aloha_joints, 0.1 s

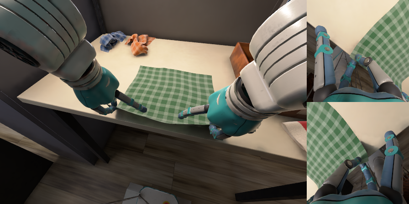R joints 63 30 -90 120 42 -87 -72, 334 -82 48, 31 -1 -95, -95 1 -31, 0, tips 0 2 123, 77 0 121, 0 10 124, -75 0 122. L joints 54 47 -86 130 -143 84 99, 329 175 48, 31 1 -95, 95 1 31, 0, tips 0 0 123, 85 0 118, 0 -8 125, -85 0 118. Torso joints 555. Base. Head 14 49. Camera 152 19 296, 64 16 -75, 25 -97 0
[0.943, 0.828, -1.497, 2.270, -2.501, 1.473, 1.734, 0.00, 0.000, 0.000, 0.123, 0.085, 0.000, 0.118, 0.000, -0.008, 0.125, -0.085, 0.000, 0.118, 1.105, 0.520, -1.568, 2.086, 0.735, -1.515, -1.264, 0.00, 0.000, 0.002, 0.123, 0.077, 0.000, 0.121, 0.000, 0.010, 0.124, -0.075, 0.000, 0.122, 0.555, 0.000, 0.000, 0.000, 0.249, 0.851]

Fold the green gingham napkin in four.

[0.947, 0.830, -1.491, 2.269, -2.487, 1.471, 1.730, 0.00, 0.000, -0.015, 0.114, 0.086, 0.000, 0.116, 0.000, 0.015, 0.109, -0.086, 0.000, 0.116, 1.107, 0.524, -1.565, 2.090, 0.738, -1.516, -1.265, 0.00, 0.000, 0.015, 0.114, 0.076, 0.000, 0.122, 0.000, -0.011, 0.110, -0.076, 0.000, 0.122, 0.555, 0.000, 0.000, -0.001, 0.249, 0.851]
